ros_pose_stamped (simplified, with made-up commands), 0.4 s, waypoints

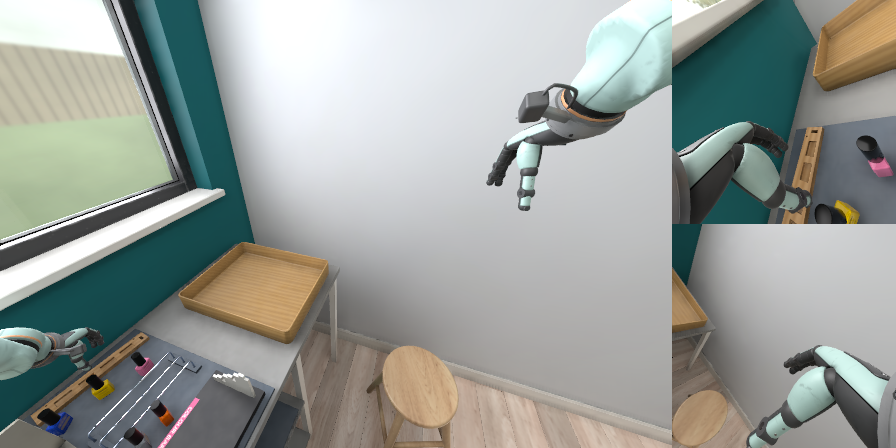R 494 -199 558, 0 0 -100, 100 0 0, 81, tips 13 -10 103, 18 89 104, 3 90 105. L 342 699 116, 3 -1 -100, -81 -59 -2, 56, tips 12 -5 105, 18 -73 105, 4 -74 106. Base. Head 9 27. Camera 119 16 696, 85 14 -51, 16 -99 -1
right_pose: {position: {x: 0.4944, y: -0.1991, z: 0.5580}, orientation: {x: 0.707, y: 0.707, z: 0.001, w: 0.001}}
right_gripper: {position: 0.0806}
right_thumb: {thumb_x: 0.0126, thumb_y: -0.0104, thumb_z: 0.1033}
right_index: {index_x: 0.0178, index_y: 0.0890, index_z: 0.1043}
right_middle: {middle_x: 0.0034, middle_y: 0.0896, middle_z: 0.1053}
left_pose: {position: {x: 0.3419, y: 0.6994, z: 0.1156}, orientation: {x: -0.890, y: 0.455, z: -0.015, w: 0.003}}
left_gripper: {position: 0.0559}
left_thumb: {thumb_x: 0.0123, thumb_y: -0.0052, thumb_z: 0.1045}
left_index: {index_x: 0.0181, index_y: -0.0735, index_z: 0.1051}
left_middle: {middle_x: 0.0035, middle_y: -0.0739, middle_z: 0.1056}
base: {forward: 0.0000, left: 0.0000, turn_left: 0.000}
head: {pan: 0.162, tilt: 0.464}

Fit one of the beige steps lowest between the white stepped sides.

right_pose: {position: {x: 0.4946, y: -0.1989, z: 0.5580}, orientation: {x: 0.707, y: 0.707, z: 0.001, w: 0.001}}
left_pose: {position: {x: 0.3419, y: 0.7420, z: 0.0728}, orientation: {x: -0.977, y: 0.213, z: -0.005, w: 0.004}}
left_gripper: {position: 0.0562}
left_thumb: {thumb_x: 0.0123, thumb_y: -0.0049, thumb_z: 0.1045}
left_index: {index_x: 0.0179, index_y: -0.0736, index_z: 0.1055}
left_middle: {middle_x: 0.0035, middle_y: -0.0740, middle_z: 0.1056}
base: {forward: 0.0001, left: 0.0000, turn_left: 0.000}
